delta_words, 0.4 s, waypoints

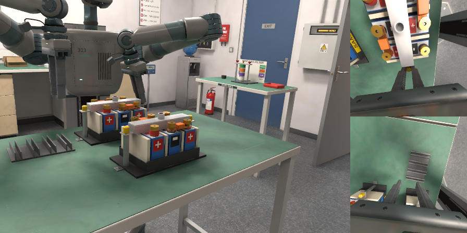R -362 176 867, 0 100 0, -64 0 77, 50. L -133 247 1166, 22 96 18, -64 0 77, 18. Base. Camera 378, 1 26 97, 100 -5 0

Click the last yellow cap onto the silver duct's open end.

R up 1 L right 1 up 1 tipleft 1 close 18 B500500500
